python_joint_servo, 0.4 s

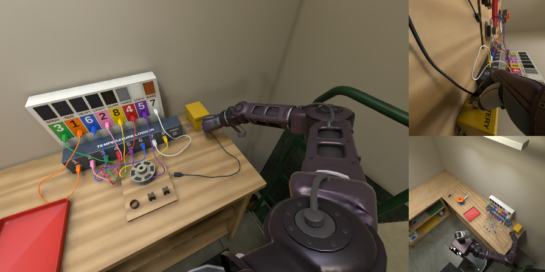R joints 61 73 -84 80 141 -27 -126, 538 -378 39, 66 -15 -74, 23 97 0, 0, tips 15 33 105, 15 39 104, 5 38 53, -8 36 48, -18 35 43. Torso joints 674. Base. Head -37 46. Camera 109 -50 552, 56 -42 -72, -60 -80 0
arm.servo_j([1.058, 1.277, -1.473, 1.399, 2.453, -0.468, -2.193])
arm.gripper.move(0.000)
arm.move_thumb(0.015, 0.033, 0.105)
arm.move_index(0.015, 0.039, 0.104)
arm.move_middle(0.005, 0.038, 0.053)
arm.move_ring(-0.008, 0.036, 0.048)
arm.move_little(-0.018, 0.035, 0.043)
torso.move(0.674)
base.move(0.000, 0.000, 0.000)
head.move(-0.644, 0.803)

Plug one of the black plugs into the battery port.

arm.servo_j([1.063, 1.243, -1.460, 1.341, 2.459, -0.481, -2.208])
arm.move_thumb(0.014, 0.052, 0.097)
arm.move_index(0.018, 0.023, 0.096)
arm.move_ring(-0.008, 0.036, 0.047)
arm.move_little(-0.018, 0.034, 0.043)
